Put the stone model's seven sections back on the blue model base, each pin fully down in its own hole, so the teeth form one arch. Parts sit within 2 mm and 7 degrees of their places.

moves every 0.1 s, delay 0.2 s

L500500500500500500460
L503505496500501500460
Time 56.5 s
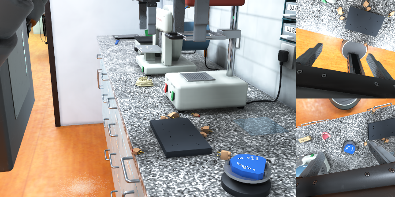C518 R516521409500600500479500598110e497454350 L497530499500600500521500402110e446461534

L509512490499503500460e508498493
L518523481498506500460e520505490
L527533473498508500460
L533540467497510500460
L535543464497511500469
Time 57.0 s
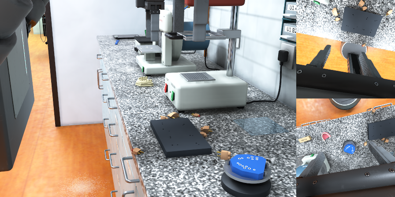C518 R516521409500600500479500598110e497454350 L502537494500600498515499401064e450461531

L535544464497511500500
L534543464496511499500
L534543465496511499500e538526473
L534543465496511499500e536527469
L535543465497511499500e534529467
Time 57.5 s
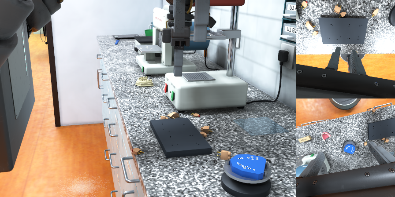C518 R516521409500600500479500598110e497454350 L520559476498600493496493400026e472474521

L535543464497511498500e532532466
L535543464497511498500e530533462
L534544465496511498500e527535461
L530541470497510498500
L522537478498507498500
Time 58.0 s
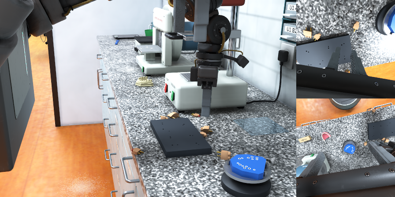C518 R516521409500600500479500598110e497454350 L537581457497599488476488404026e489489503

L513527486499504499500
L506517494499502499500
L502507499
hold
hold
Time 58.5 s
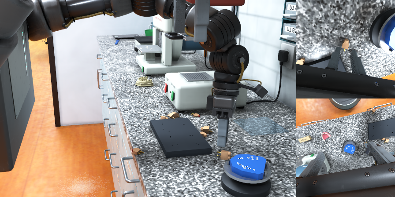C518 R516521409500600500479500598110e497454350 L545596449497599486468485407026e497503490

L500500500
hold
hold
L498503500502499500500
L496506500504498500500
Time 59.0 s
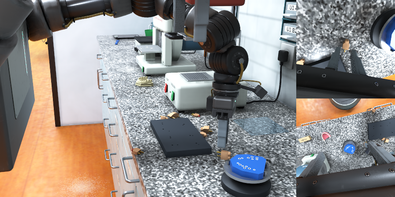C518 R516521409500600500479500598110e497454350 L546596449497599486467485407026e497503490

L496511499504498500500
L497514499503499500500
L498514500
L499509500501500500500
L499505500
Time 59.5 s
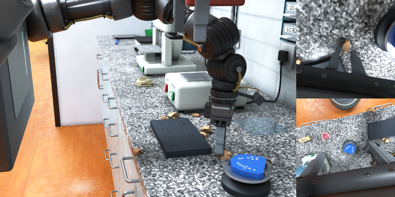C518 R516521409500600500479500598110e497454350 L544601449497600491469490405026e498505488

hold
hold
L500500500500500500474
hold
hold
hold
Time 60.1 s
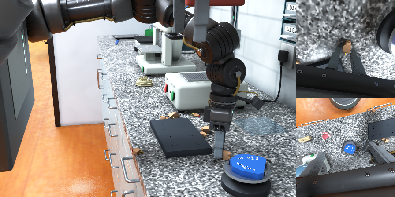C518 R516521409500600500479500598110e497454350 L544603449497600491470491405026e498507488

hold
hold
L500499500
L500496500
L500491500
L500484500
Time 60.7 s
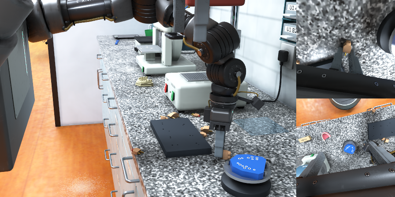C518 R516521409500600500479500598110e497454350 L544603449497600491470491405016e498507488

L499479500
L500480499
L500487499e497488498
L500494500
hold
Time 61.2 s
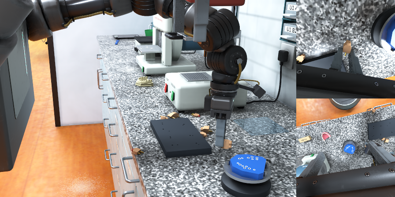C518 R516521409500600500479500598110e497454350 L544595449497600491470491405016e497502488

hold
R500501500501499500460 L499499499499501500500
R501507501504492500460e502501489 L495496494495507498500
R502516501508483501460 L489491486490515495500
R504528502514471500460 L481484477483525489500
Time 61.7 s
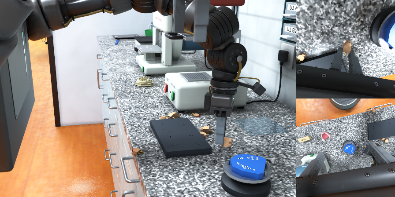C518 R516521409500600501478499597102e497454349 L544594448497599490468490406016e497500488

R506537503520462499460 L474478469478533484500
R508542504523457496464 L470474464476538480500
R508543503525456493500 L468473462476538476500e482504548
R507543503526456489500 L469473464477535474500e483508542
R507541503527458485500 L472475469479530474500e486513534
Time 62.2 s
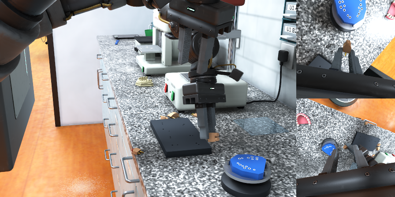C518 R519538411494596529427476564031e507468331 L532584435508590457422479441016e491497508

R507542504527460482500 L480482478485521480500
R507541504527463480500 L488489487491512487500
R506536505523472482500e504546475 L495496494496505494500
R504530506517480486500 L498499498
R501519507509489491500
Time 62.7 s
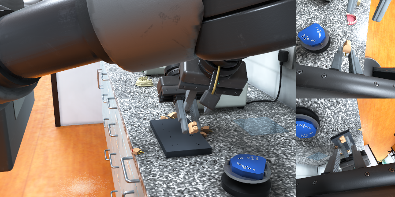C518 R523559413486577562401489491030e515496310 L522575423515571431402500479016e485502523

R499509506504496496500
R499503504
hold
hold
hold
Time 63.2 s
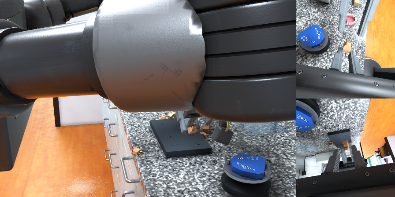C518 R523566415485571569403502476030e516506307 L521575423515571431402500479016e484502523

hold
R498503503500500500493
R498506506
R497510510
R497512512
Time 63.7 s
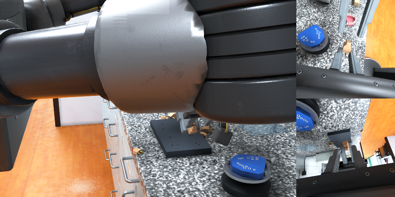C518 R523567416485570569403502477023e517507308 L521575423515571431402500479016e484502523

R498511511500500499500
R498508509
R499505505
R499502502
hold
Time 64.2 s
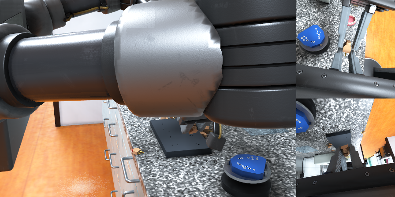C518 R522572421485571569403503476023e520509312 L521575423515571431402500479016e484502523

hold
R500500500500500500477
hold
hold
hold
L500500500500500500515
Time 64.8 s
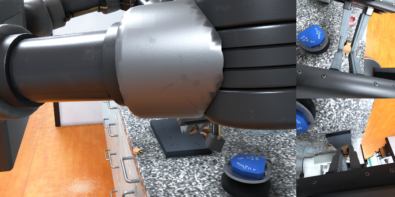C518 R522572421485571569403503477017e520510313 L521575423515571431402500479016e484502523

L500500500500500500508
hold
hold
hold
hold
L500500500500500500536
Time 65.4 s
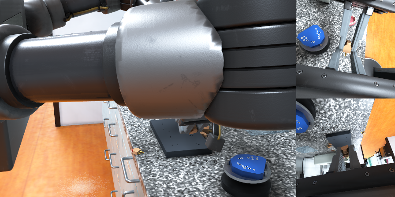C518 R522572421485571569403503477016e520510313 L522575423515571431402500479024e485502523

L500501502
L499503503
L498505505
L498506506
L499504505
L500502502
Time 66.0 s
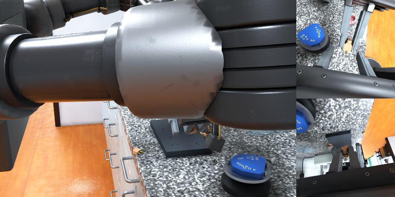C518 R522572421485571569403503477016e520510313 L521576424515571431402500479060e484503524

hold
L500500500
hold
hold
R502497497499499499500 L499496505
R506495492496497497500 L499492511501500500471
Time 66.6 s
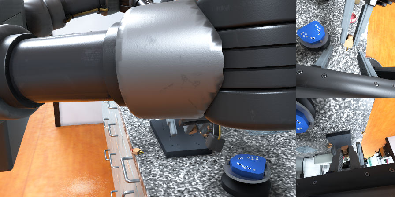C518 R522572421485571569403503477016e520510313 L521577425515571431402500479060e484504525

R516496489490492491500 L500491524504500501500
R525500487484485485500 L503495538509501502500
R534504488478479481500e503457546 L508504553516501503500e488475504
R539508488474475480500e502455561 L512512562521501504500e492472496
R541509488472473482500e499459572 L514516566523500504500e496474490
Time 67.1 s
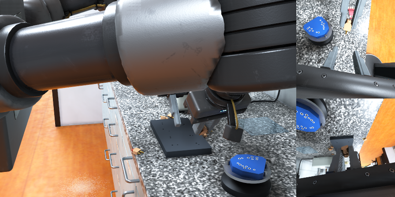C518 R528571417487580558407510465016e520502317 L521574434514575435402500479031e480500529

R540508487472472484500 L515517568524500505500
R535509488474474488500 L515517569525500505500e505488485
R529509490478479491500 L515516569525501504500e509499486
R519509494486487495500 L515516568525501504500e512506486
R509508497494493498500 L515515568526501505500e515511484
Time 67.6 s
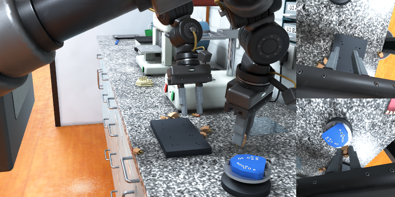C518 R547575411496599513437507422016e519484351 L528582468507595469402501480031e478489526

Re502506504 L514515568526501505500e518515482
R501502498 L514514566525501505500
L513515562523500505500
L511516554520500504500
L508516537514501502500
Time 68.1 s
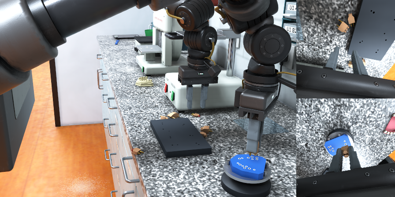C518 R552578409499600500448499415016e518485361 L536589502498599510402500482031e485494518

L504515519508501501500
L501510506
L500505501
hold
hold
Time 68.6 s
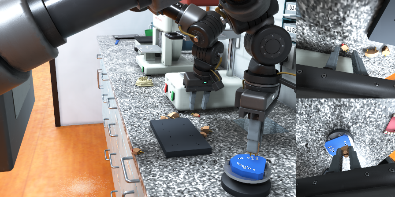C518 R552578409499600500448499415016e518485361 L539597519494595530402499483031e490501511

R500503500499500499500 L499501503
R500507501 L499504506
R500511501 L499509508e499511508
R501513501 L499513508e500514508
R501512500 L499514507e500512506
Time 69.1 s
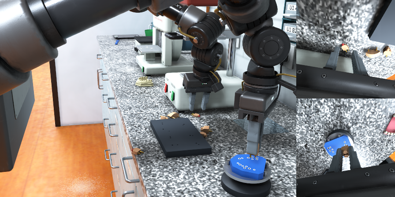C518 R552580409500600499448499415016e518486362 L539597520495595530401500483031e490502512

R500510500 L499511505
R499507500 L499507502
R499505500 L499502501501500499469
R500504500 L500500500
R500503500e502506499 L500500500500500500500
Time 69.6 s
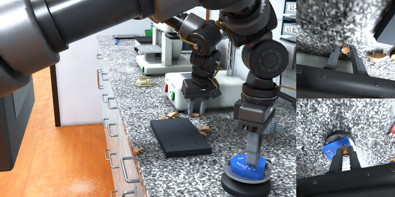C518 R552586409500600499448499415016e520490362 L538603523495595530401500483031e490507515

R500502500e503507498
Re503507497
hold
hold
hold
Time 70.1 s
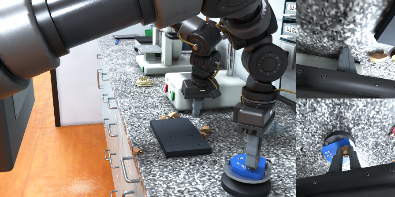C518 R553587410500600499448499415016e521492362 L539603523495595531401500483000e490507514

L500499498
L501499496
L501499493
L502499490
L502500488
L503500487
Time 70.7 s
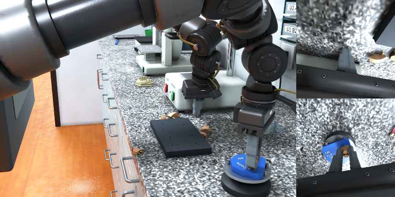C518 R553587409500600499448499415016e521492361 L539603521495595531401500483000e491507514

L503500486
L503500485
L502500485
L502500487
L502500490
